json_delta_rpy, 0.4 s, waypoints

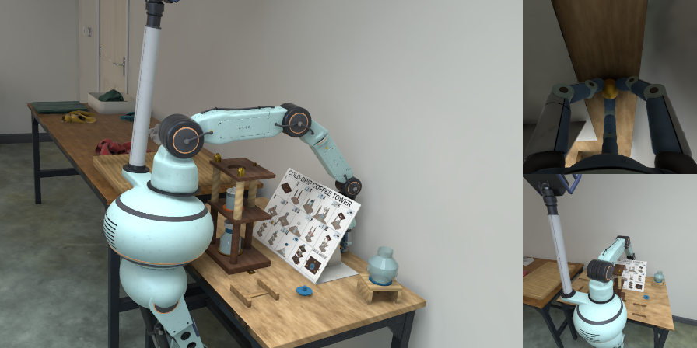R 607 -96 17, 0 0 -100, 82 -57 0, 19, tips 0 -18 146, 16 9 146, -15 9 146. Base. Camera -637 -1434 839, 52 80 -30, 85 -52 9

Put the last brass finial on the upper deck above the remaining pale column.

{"arm": {"position": {"x": 0.0, "y": 0.1, "z": 47.4}, "grip": 0.02, "thumb": {"thumb_x": 0.0, "thumb_y": 12.9, "thumb_z": -6.4}, "index": {"index_x": -16.0, "index_y": -9.0, "index_z": -9.0}, "middle": {"middle_x": 17.0, "middle_y": -10.0, "middle_z": -9.0}}, "base": {"forward": -0.7, "left": 0.2, "turn_left": 0.0}}
